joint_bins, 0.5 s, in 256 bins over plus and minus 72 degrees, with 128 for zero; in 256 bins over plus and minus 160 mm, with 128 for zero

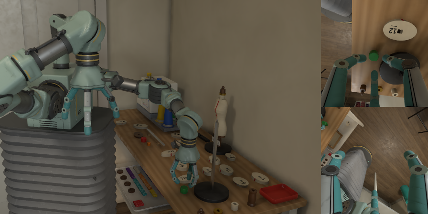R joints 170 74 -129 115 -125 160 -73, 278 -420 397, 0 0 -100, -71 -71 0, 142, tips 0 -82 147, 71 41 147, -71 41 147. L joints 86 -7 -99 58 -118 96 106, 540 -96 54, -1 0 -100, 34 94 0, 44, tips 0 30 147, 26 -15 147, -26 -15 146. Torso joints 308. Base. Camera 563 -1236 696, -11 95 -29, 99 12 3

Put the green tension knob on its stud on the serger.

128 128 128 128 128 128 128 255 128 128 128 128 128 128 128 128 128 124 128 127 128 126 125 130 80 128 128 128 128 128 128 128 128 128 128 128 128 128
